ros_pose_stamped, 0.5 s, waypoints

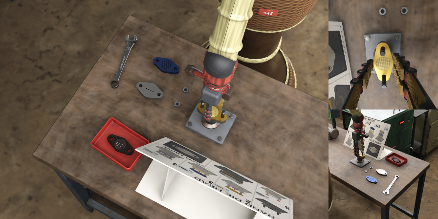R 550 -139 96, 0 0 -100, -94 34 0, 44. Camera 1139 -167 1356, -41 -8 -91, -15 99 -2
pose: {position: {x: 0.5499, y: -0.1393, z: 0.0960}, orientation: {x: 0.574, y: -0.819, z: -0.001, w: 0.000}}
gripper: {position: 0.0444}

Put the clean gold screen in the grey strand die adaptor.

pose: {position: {x: 0.5498, y: -0.1396, z: 0.0946}, orientation: {x: 0.574, y: -0.819, z: -0.001, w: 0.000}}
gripper: {position: 0.0605}
